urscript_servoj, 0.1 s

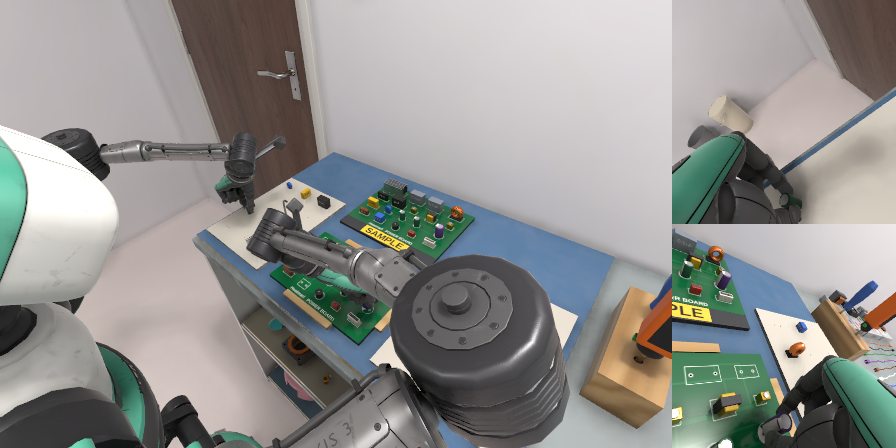R joints 127 25 -111 119 70 -103 134, 494 -92 55, 8 -10 -99, 71 -69 13, 5, tips 16 33 124, 15 62 125, 7 45 63, -10 43 56, -22 42 51. L joints 116 58 -103 106 68 -110 134, 529 338 43, 1 -1 -100, 0 -100 1, 1, tips 15 -36 125, 16 -59 126, 7 -45 63, -10 -42 56, -22 -41 51. Torso joints 127. Base. Camera 219 -349 551, 51 57 -64, 69 -72 -10
servoj([2.2249, 0.4401, -1.9429, 2.0726, 1.2171, -1.7938, 2.3382]) # right
rq_move(241) # right
set_thumb([0.016, 0.033, 0.124]) # right
set_index([0.015, 0.062, 0.125]) # right
set_middle([0.007, 0.045, 0.063]) # right
set_ring([-0.010, 0.043, 0.056]) # right
set_little([-0.022, 0.042, 0.051]) # right
servoj([2.0331, 1.0164, -1.8018, 1.8519, 1.1844, -1.9193, 2.3351]) # left
rq_move(251) # left
set_thumb([0.015, -0.036, 0.125]) # left
set_index([0.016, -0.059, 0.126]) # left
set_middle([0.007, -0.045, 0.063]) # left
set_ring([-0.010, -0.042, 0.056]) # left
set_little([-0.022, -0.041, 0.051]) # left
set_torso([0.127])
set_base([0.000, 0.000, 0.0000])

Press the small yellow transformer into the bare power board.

servoj([2.2195, 0.4451, -1.9388, 2.0636, 1.2296, -1.7909, 2.3305]) # right
rq_move(255) # right
set_thumb([0.018, 0.046, 0.120]) # right
set_index([0.018, 0.050, 0.121]) # right
servoj([2.0456, 1.0169, -1.7898, 1.8509, 1.1926, -1.9366, 2.3243]) # left
rq_move(254) # left
set_thumb([0.016, -0.050, 0.120]) # left
set_index([0.018, -0.047, 0.121]) # left
set_little([-0.021, -0.041, 0.051]) # left
set_base([0.000, 0.000, -0.0004])
